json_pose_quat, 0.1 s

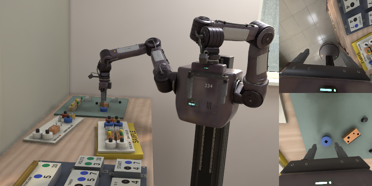R 24 -661 84, 1 0 -100, -88 -47 -1, 61. L 491 136 318, 0 0 -100, 0 -100 0, 110. Base. Camera 1520 465 560, -84 -49 -22, -51 86 5
{"right": {"position": [0.024, -0.661, 0.084], "rotation": [0.003, -0.856, 0.517, -0.005], "gripper": 0.061}, "left": {"position": [0.491, 0.136, 0.318], "rotation": [0.001, -1.000, 0.000, 0.001], "gripper": 0.110}, "base": [0.000, 0.000, 0.000]}

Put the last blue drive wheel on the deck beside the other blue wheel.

{"right": {"position": [0.022, -0.661, 0.076], "rotation": [0.001, -0.856, 0.517, -0.001]}, "left": {"position": [0.493, 0.137, 0.318]}}
